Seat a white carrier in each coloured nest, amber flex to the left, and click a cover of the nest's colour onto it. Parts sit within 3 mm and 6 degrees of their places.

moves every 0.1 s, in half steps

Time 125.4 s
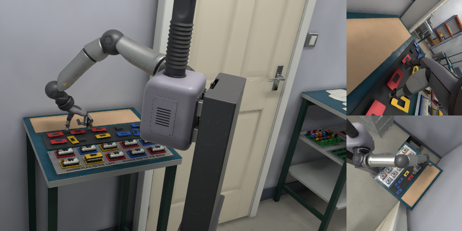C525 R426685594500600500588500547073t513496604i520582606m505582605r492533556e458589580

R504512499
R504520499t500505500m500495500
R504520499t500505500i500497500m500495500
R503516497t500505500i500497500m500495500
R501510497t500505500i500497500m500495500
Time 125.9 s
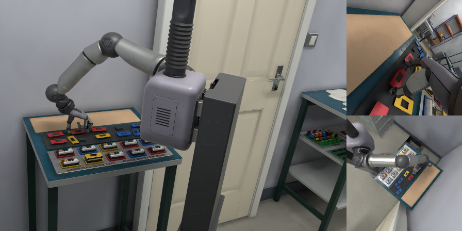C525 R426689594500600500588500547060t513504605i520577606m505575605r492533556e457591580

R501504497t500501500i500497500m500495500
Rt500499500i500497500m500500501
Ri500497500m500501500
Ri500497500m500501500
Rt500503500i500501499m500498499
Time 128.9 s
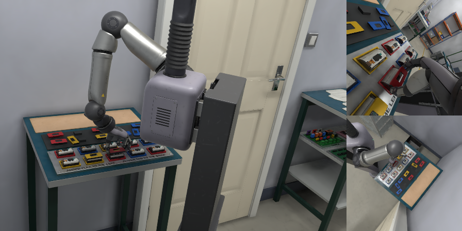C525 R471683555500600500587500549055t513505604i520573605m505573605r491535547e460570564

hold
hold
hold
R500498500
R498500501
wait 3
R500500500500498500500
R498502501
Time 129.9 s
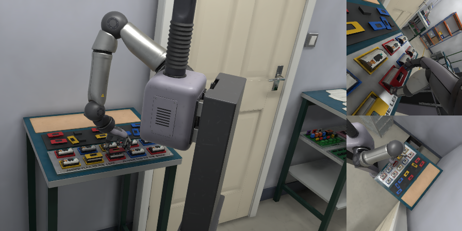C525 R471683556500600500587500549055t513505604i520573605m505573605r491535547e460570565

R498506501
R497510499500498500500
R499510498
R499508498
hold
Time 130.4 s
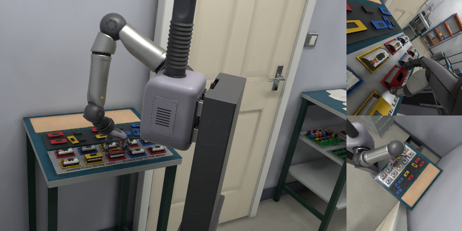C525 R470685556500600499587500550055t513505604i520573605m505573605r491535547e459572564

hold
R502500499
hold
hold
hold
Rt500509500i500496500m500495499r500501500
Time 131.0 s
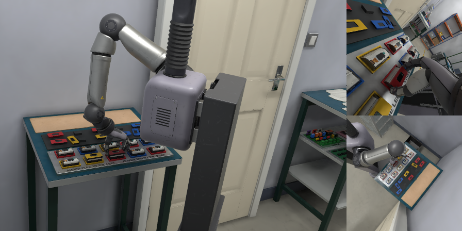C525 R470685556500600499587500550055t513505604i520573605m505573605r491535547e459572564

R499498498t500503500i500499500m500498500r500501500
Rt500499500i500501500m500501500r500499500
R499496498t500498500i500502500m500502500r500499500
R501490497t500497500i500504500m500503500
R500482500t500496500i500504500m500504500
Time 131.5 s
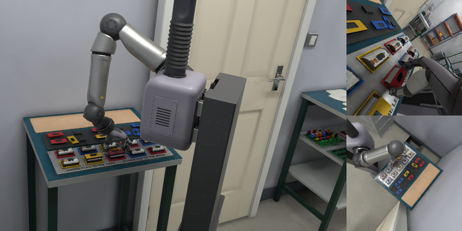C525 R470684556500600499587500550061t513502604i520576605m505575605r491535547e459572564

R497476510t500493500i500507500m500508500r500499504
R488472524
R474478554r500500506
R458486584t500499500r501500505
R445494610e522500554
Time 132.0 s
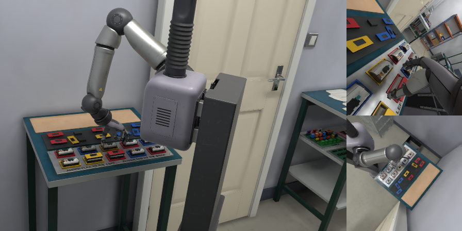C525 R465680566500600499587500550074t513496604i520582605m505583605r492534554e463568570

R440500625502498499500e520508556
R440502625e515518552
R445506615503496501500r500500501e511522549
R456514589e503526535
R470522559e496528521
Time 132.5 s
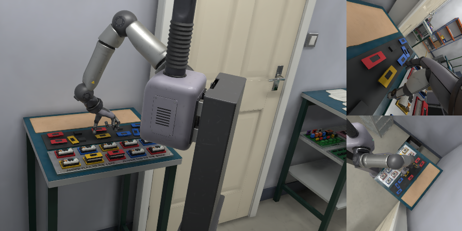C525 R454682590500600500586500551074t513496604i520582605m505583605r492534555e466571582

R486524529
R494520511
R500512500
hold
hold
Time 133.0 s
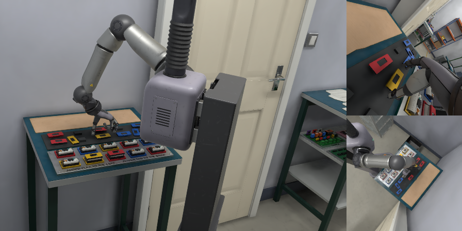C525 R452685593500600500586500552074t513496604i520582605m505583605r492534556e465575583

hold
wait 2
R501506497t500505500i500496500m500496500
R500514496500498500500t500506500i500495500m500495500
R500520496m500495500
R499520496t500505500i500496500m500495500
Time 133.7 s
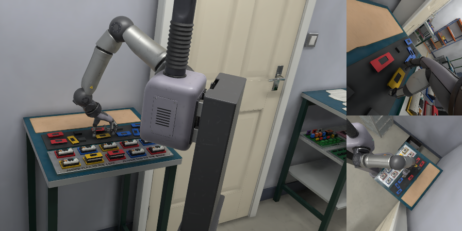C525 R452688592500600500585500552064t513501604i520578605m505578605r492534556e464577583

R499516498500500500500t500506500i500496500m500495500
R500510500t500506500i500496500m500495500
Rt500505500i500496500m500495500
Rt500502500i500499500m500499500
R501500497t500507500i500498500m500498500r500500499
Rt500512500i500496500m500496499r500500497
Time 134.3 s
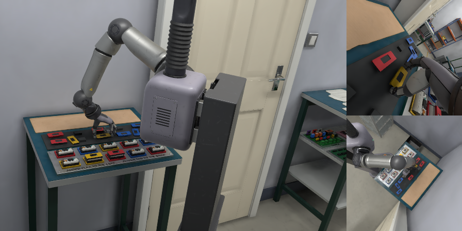C525 R452690592500600500585500552057t513505604i520574605m505574605r492534555e463579583

Rt500513500i499495500m500494499
Rt501513499i499494500m500493499
Rr500500498
Rr500500498
Rr500500498
R501498497
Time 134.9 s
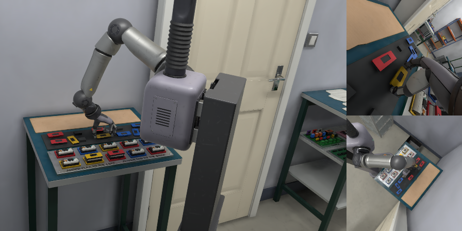C525 R452690592500600500585500552055t513506604i520574605m505574605r492534551e463579583

R501490497t500512500r500500498
R502480495
R511468478
R521458455i500494500r499501498
R534456418500502500500
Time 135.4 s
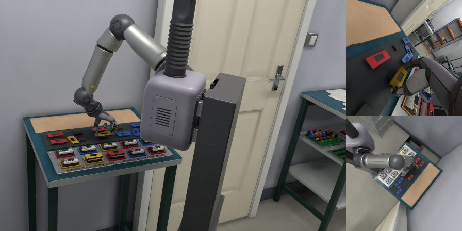C525 R454684588500600500585500552055t513506605i520574605m505574605r492535548e465575582

R544462394500504500500
R545478398500506500500e492472454
R535496421500506500500r500501499
R521508455499506498500
R509516479
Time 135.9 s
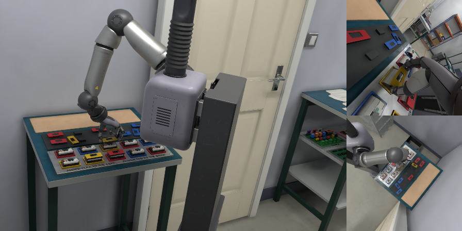C525 R461682571500600500587500549055t513506605i520574605m505574605r491536547e463569574

hold
hold
hold
hold
hold
R500502500
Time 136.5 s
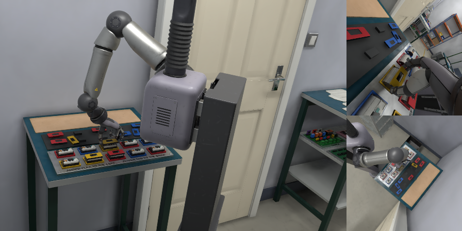C525 R462683571500600500587500549055t513506605i520574605m505574605r491536547e462571574

R498504501
R498508501
R499510498
R501508497
R501506497
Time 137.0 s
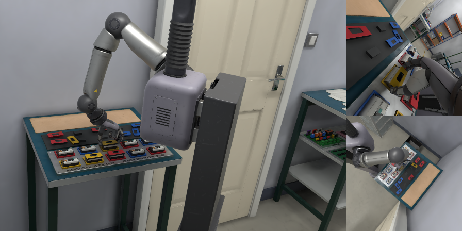C525 R461685571501600500587500549055t513506605i520574605m505574605r491536547e462572574

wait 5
Rt500506500i500497500m500497500
Rt501500500i500499500m500499500
Rt500498500i500502500m500502500
R499496498t500497500i500503500m500503500
R499490498t500497500i500504500m500504500
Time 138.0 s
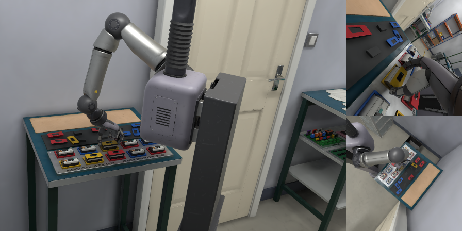C525 R461685571500600500587500549061t513503605i520576605m506576605r491536547e461573574

R497482499t500492500i500507500m500507500r500499502
R488474503t500493500r500498505
R472472505500498500500r500498506
R436478513500496500500r500499505
R400488521501494502500r500500504
